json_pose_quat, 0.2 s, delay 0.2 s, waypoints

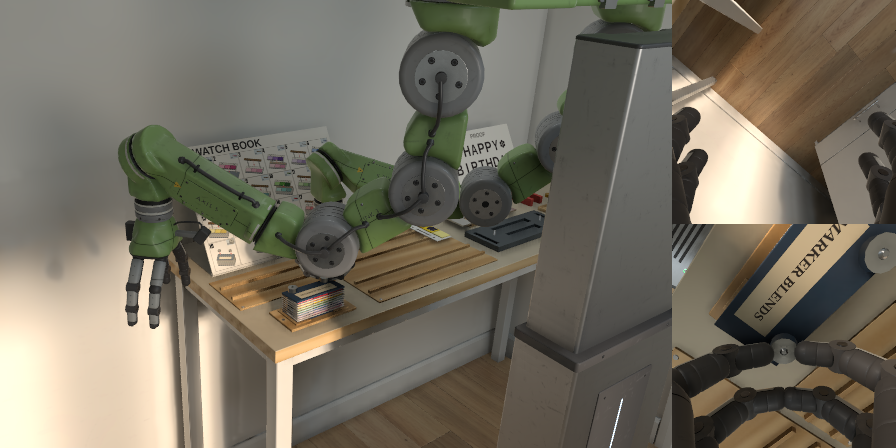R 447 120 53, 5 -4 -100, 70 71 0, 13, tips 18 -14 131, 18 15 131, -18 6 130, -18 -6 130. L 382 509 143, 0 0 -100, -72 69 0, 126, tips 18 72 147, 18 -72 147, -18 -71 147, -18 71 147. Base. Camera -591 863 711, 74 -55 -39, -58 -82 4
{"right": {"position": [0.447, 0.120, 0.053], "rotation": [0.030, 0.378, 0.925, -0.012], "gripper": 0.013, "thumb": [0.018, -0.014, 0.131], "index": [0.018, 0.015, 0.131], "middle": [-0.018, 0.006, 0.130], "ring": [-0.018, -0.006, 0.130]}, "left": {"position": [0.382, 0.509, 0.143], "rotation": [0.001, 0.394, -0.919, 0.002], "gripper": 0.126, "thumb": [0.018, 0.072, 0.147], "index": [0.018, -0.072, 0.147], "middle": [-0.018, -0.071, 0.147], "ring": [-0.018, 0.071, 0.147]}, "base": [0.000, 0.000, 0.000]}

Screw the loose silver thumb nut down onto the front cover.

{"right": {"position": [0.442, 0.117, 0.052], "rotation": [0.029, 0.525, 0.850, -0.021], "gripper": 0.015, "thumb": [0.018, -0.016, 0.131], "index": [0.018, 0.017, 0.131], "middle": [-0.018, 0.007, 0.130], "ring": [-0.018, -0.007, 0.130]}, "left": {"position": [0.382, 0.509, 0.144], "rotation": [0.002, 0.389, -0.921, 0.002]}}
